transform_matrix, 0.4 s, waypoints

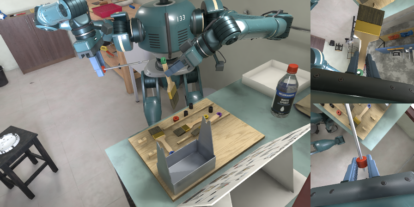R 421 -250 1107, 4 13 -99, 99 -15 3, 23. L 452 -21 1089, -21 -77 -60, 93 -34 11, 19. Base. Camera 1069 -49 1433, -79 -5 -61, 4 99 -13
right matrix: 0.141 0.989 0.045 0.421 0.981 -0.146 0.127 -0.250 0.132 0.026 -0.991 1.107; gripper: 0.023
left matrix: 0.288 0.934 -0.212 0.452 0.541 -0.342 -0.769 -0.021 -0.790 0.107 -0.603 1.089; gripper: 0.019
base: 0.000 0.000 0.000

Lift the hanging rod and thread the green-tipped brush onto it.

right matrix: 0.204 0.978 0.052 0.417 0.969 -0.209 0.132 -0.253 0.140 0.023 -0.990 1.116; gripper: 0.000
left matrix: 0.120 0.977 -0.176 0.463 0.531 -0.213 -0.820 -0.047 -0.839 0.005 -0.544 1.108; gripper: 0.000
